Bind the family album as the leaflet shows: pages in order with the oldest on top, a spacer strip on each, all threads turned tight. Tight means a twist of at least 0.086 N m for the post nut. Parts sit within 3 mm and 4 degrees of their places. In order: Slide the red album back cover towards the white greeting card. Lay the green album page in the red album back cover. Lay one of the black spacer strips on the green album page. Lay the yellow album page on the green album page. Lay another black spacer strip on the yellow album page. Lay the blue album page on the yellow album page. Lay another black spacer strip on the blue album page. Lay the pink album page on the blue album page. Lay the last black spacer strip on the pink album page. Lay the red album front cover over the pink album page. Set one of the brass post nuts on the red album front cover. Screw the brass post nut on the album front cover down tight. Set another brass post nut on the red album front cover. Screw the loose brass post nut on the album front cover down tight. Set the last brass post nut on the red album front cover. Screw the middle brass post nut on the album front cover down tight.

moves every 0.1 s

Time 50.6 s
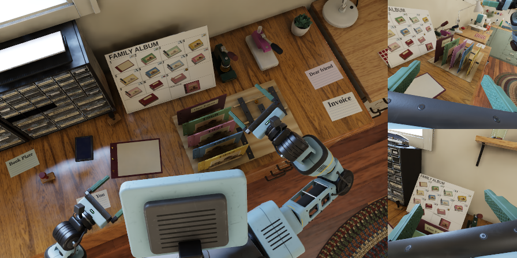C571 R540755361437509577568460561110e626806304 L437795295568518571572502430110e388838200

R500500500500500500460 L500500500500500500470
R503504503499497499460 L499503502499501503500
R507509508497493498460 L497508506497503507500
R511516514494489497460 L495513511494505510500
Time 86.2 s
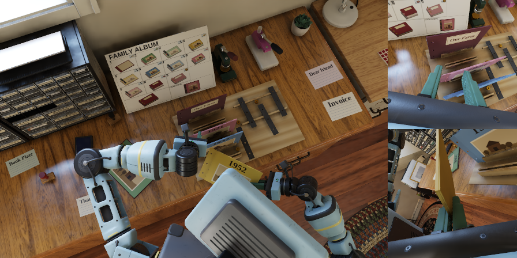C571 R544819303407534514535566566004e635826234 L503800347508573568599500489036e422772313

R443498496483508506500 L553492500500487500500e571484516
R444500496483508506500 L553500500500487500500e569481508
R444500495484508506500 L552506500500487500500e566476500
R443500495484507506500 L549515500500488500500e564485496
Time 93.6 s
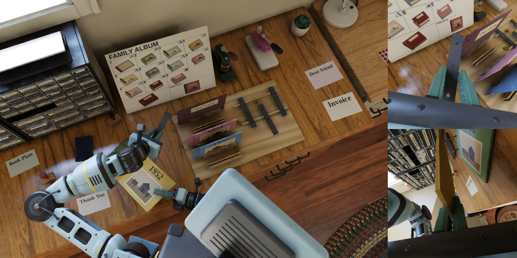C571 R463826297406522526518597482004e579846254 L463813352534567566588501453023e378783276

L448512497499509501500
L449515496499508501500e486517455
L448517497499507501500
L449518496498506501500
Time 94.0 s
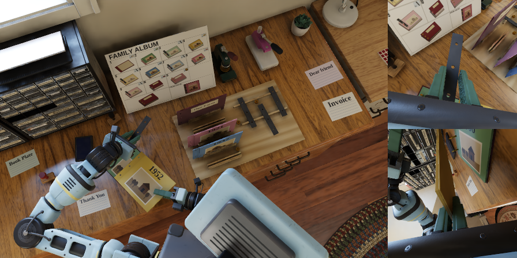C571 R463826297406522526518597482004e579846254 L441819351541568561582501443023e371790257

L449520495498505502500
L449520495498505502500e497511475
L449520496498505502500
L449519496498505501500
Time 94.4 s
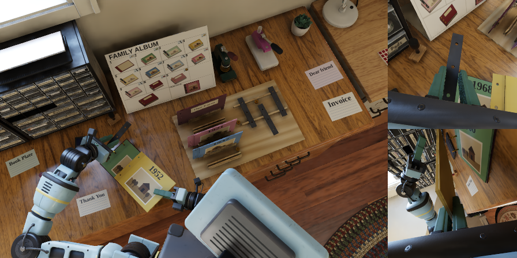C571 R463826297406522526518597482004e579846254 L419827349545570555577501437023e369794246

L449521495498505501500
L450521494498505501500e500506492
L456522493498505502500e501508496
L476523491
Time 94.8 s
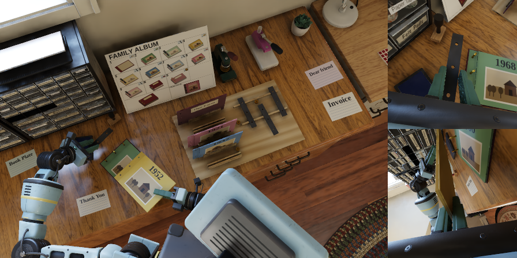C571 R463826297406522526518597482004e579846254 L400835347547572550573500432023e369796242

L496522489
L504515492
L502505497500501500500
hold
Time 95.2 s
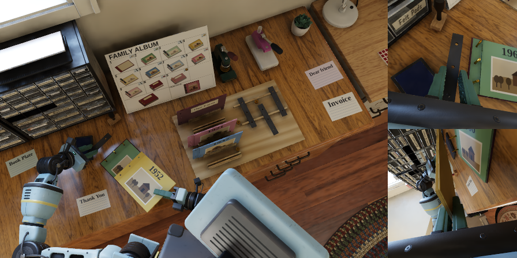C571 R463826297406522526518597482004e579845254 L397842344547573549572500430023e369797239

hold
L512500498
L524500496
L530501495
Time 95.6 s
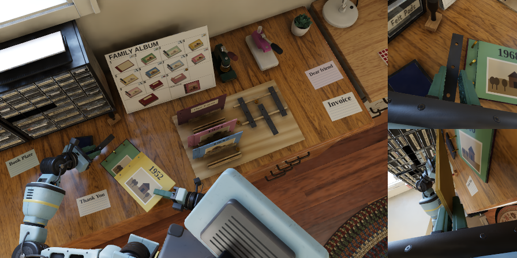C571 R463826297406522526518597482004e579845254 L402843343548573549571500430023e369796239

L530502495500501500500e500501501
L527503495
L521503496
L512505498
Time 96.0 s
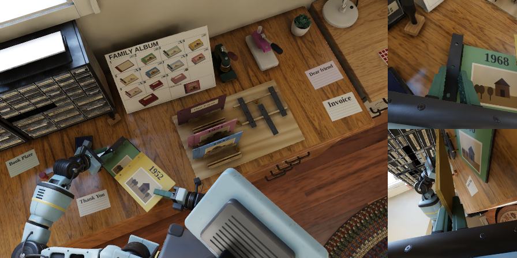C571 R463826297406522526518597482004e579846254 L413844341548573548571500429023e369796239

L504509499
L501511499
L500511499
L500513499
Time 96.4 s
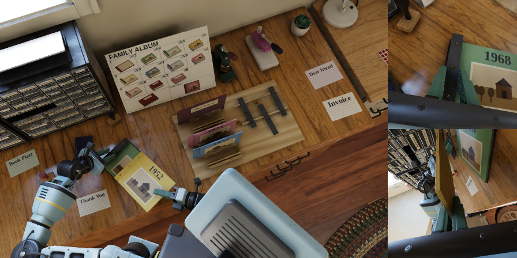C571 R463826297406522526518597482004e579846254 L414848341548573548571500429023e369796240

L500514500
L500510500
hold
hold
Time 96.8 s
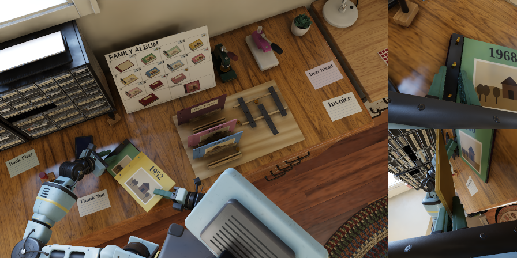C571 R463826297406522526518597482004e579846254 L414852341548573548571500429023e369796240

hold
R496502504 L500500500500500500510
R491504509 L500498500500500500509
R486506513 L500488500
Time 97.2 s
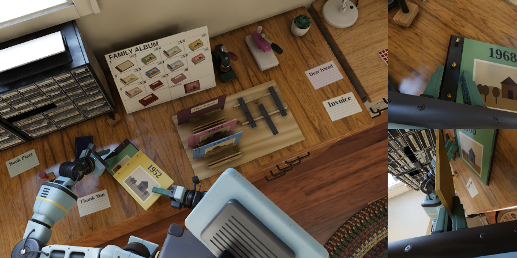C571 R460828300406522526518597482004e577846255 L414851341548573548571500429032e369795240

R483507516 L497478501e500501496
R482508518 L485474507499500501500e500500501
R481508519 L473476514497500502500e500498509
R482508518 L465482519496500503500e501498518
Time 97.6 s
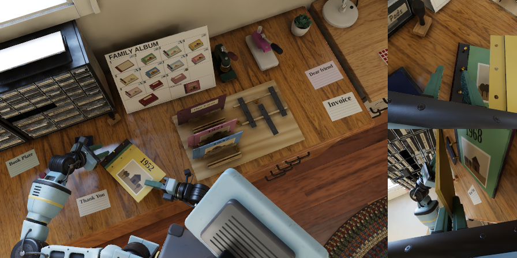C571 R452831307406522526518597482004e570842259 L406841344547575546571500429032e369795241

R484507516 L462488520497499504500
R488505512 L467492516497499503500
R492504508 L476495511
R496502504 L488497506499499501500
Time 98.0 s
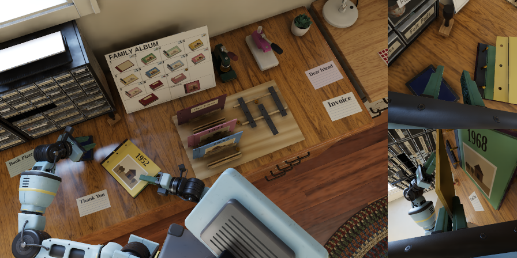C571 R448833312406522526518597482004e565839261 L394837351544578544571499430032e369793248

L496499502
R500500500
hold
R499500501
R494503505e495494504
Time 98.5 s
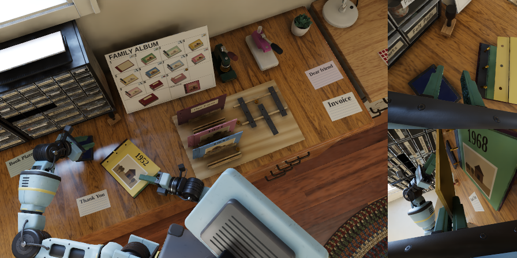C571 R447833312406522526518597482004e564839261 L394837351543579544572500430032e369793249

R489505510
R490507509
R494509505
R497506502
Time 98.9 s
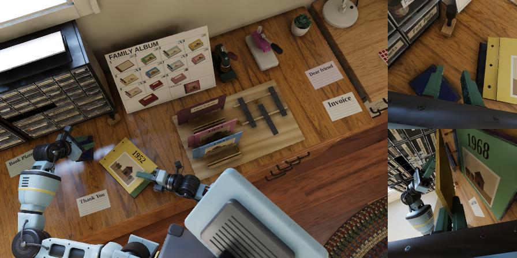C571 R444836316406522526518597482004e561837262 L394838351543579544572500430032e369793249

R499502501
hold
hold
R501502500
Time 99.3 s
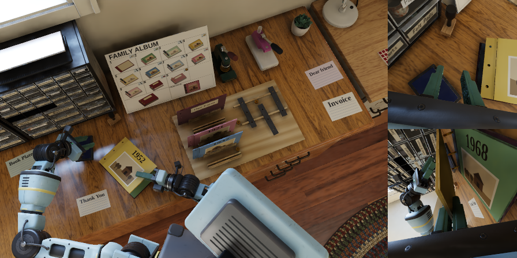C571 R443837316406522526518597482004e560837262 L394837351543579544572500430032e369793249

R501504499500499500500
R500508499
R500510500
R500511500
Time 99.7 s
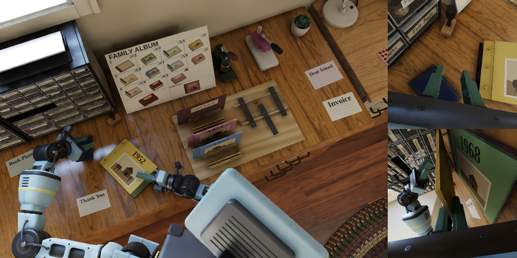C571 R443841316406522525518597482004e560838261 L394837351543579544572500430032e369793249

R500512500
R500508500
hold
hold
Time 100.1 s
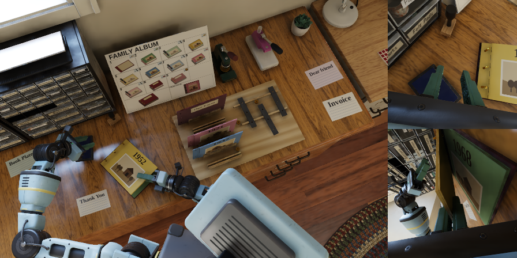C571 R443843316406522525518597482004e560839261 L394837351543579544572500430032e369793249

R500500500500500500522 L500490500
R500500500500500499500 L500478501
R502502498500500495500 L500468500
R503504497500499492500 L500462500e501501505
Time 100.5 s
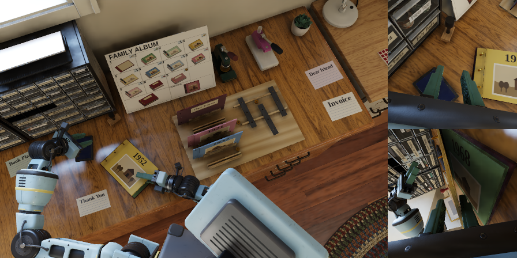C571 R444844315407527525523596482026e560838261 L394827351543579544572500430032e369792249

R504505496500499489500 L500459500
R504505495500499487500 L500461501
R504506496500499487500 L501469501
R504505496500499487500 L501477501
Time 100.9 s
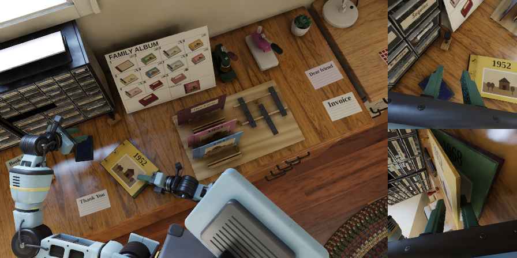C571 R446846313413543523540590483026e561834264 L394812351543579544572500430032e370791252

R505506496500499487500 L500488500
R505506495500499487500
R505506495499499488500
R505504494499499490500
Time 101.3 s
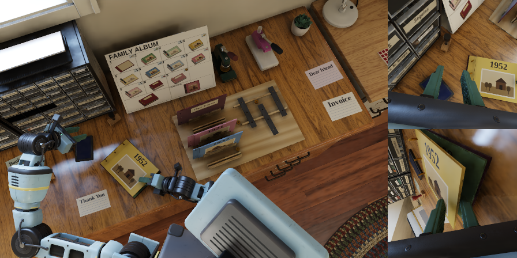C571 R448849311422558522556581482026e560829267 L394810351543579544572500430032e370790253

R508504493500500493500
R510503490e512500503
R513496488e516501503
R515487489501499500500
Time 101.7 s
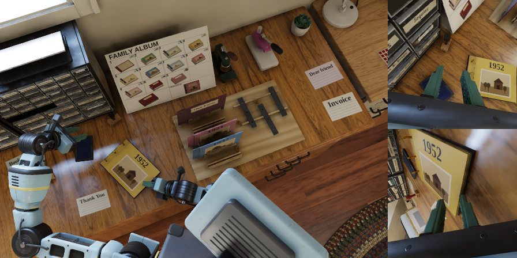C571 R452848307424561523559579483026e564829268 L394810351543579544572500430032e370791253

R525480489504497500500
R537478490507494499500
R546480492509492499500
R550483494511491499500
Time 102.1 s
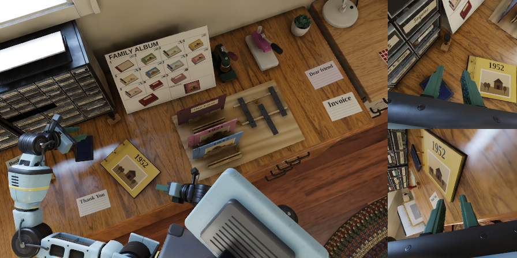C571 R469839303423560523561579497026e580827269 L394810351543579544572500430032e370791253

R551485495512491499500e553490495
R551486495512491498500e554487492
R551486495512491498500e551487488
R551485495512490499500e550487484
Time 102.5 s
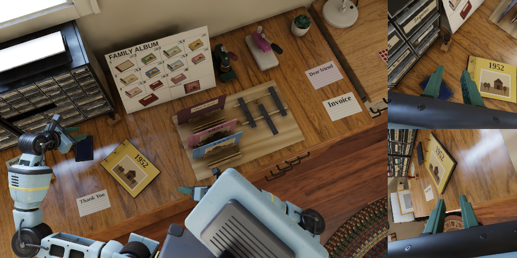C571 R491833300422558524562576519026e602823265 L394810351543579544572500430032e370791253

R550485495512490499500e549486481 L500500500
R551485495512491499500e548485477
R551485495512491499500
R551485496512491499500
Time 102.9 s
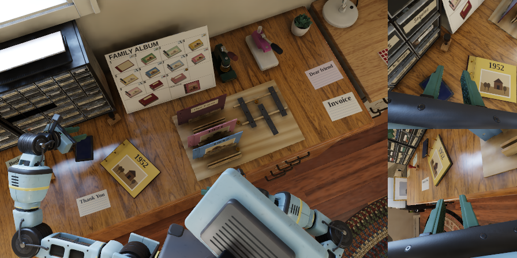C571 R513827298420555523559569541026e622817255 L394810351543579544572500430032e370791253

R551486496512491499500
R549486495512491499500
R540488496510492499500
R529491497507494499500
